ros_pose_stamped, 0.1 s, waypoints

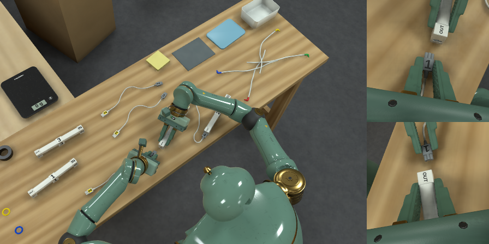R 583 -15 24, -32 65 -69, 90 44 0, 21. L 556 60 24, 31 -59 -74, -89 -45 -1, 16. Camera 53 352 1414, 36 -30 -88, -56 -82 6
right_pose: {position: {x: 0.5830, y: -0.0152, z: 0.0241}, orientation: {x: -0.487, y: -0.781, z: -0.207, w: 0.331}}
right_gripper: {position: 0.0215}
left_pose: {position: {x: 0.5557, y: 0.0599, z: 0.0238}, orientation: {x: 0.796, y: -0.489, z: 0.306, w: 0.184}}
left_gripper: {position: 0.0159}

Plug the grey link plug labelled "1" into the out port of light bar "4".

right_pose: {position: {x: 0.5827, y: -0.0153, z: 0.0241}, orientation: {x: -0.487, y: -0.782, z: -0.207, w: 0.330}}
right_gripper: {position: 0.0005}
left_pose: {position: {x: 0.5576, y: 0.0431, z: 0.0190}, orientation: {x: 0.795, y: -0.489, z: 0.307, w: 0.185}}
left_gripper: {position: 0.0000}
